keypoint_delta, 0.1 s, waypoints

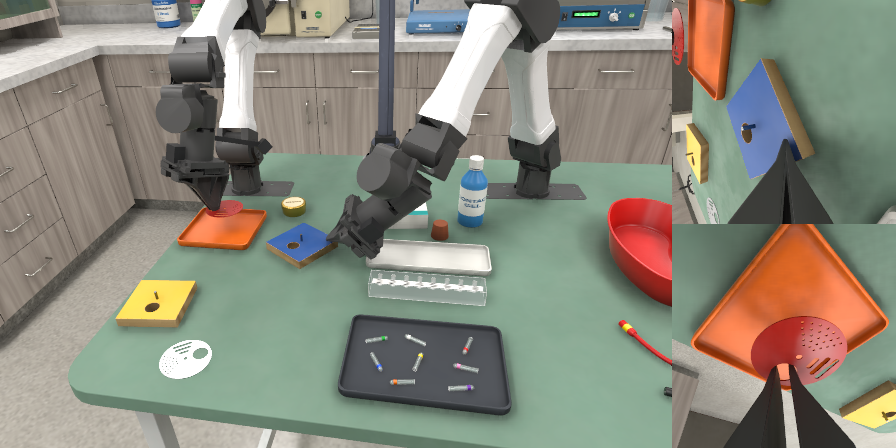R -245 426 788, -20 95 -23, 70 -3 -71, 9. L -29 456 715, -75 65 9, 65 76 -7, 0. Camera 480, -2 52 86, 100 5 0

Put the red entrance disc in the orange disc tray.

R495522501496501502503501496 L500499500503505500497498501
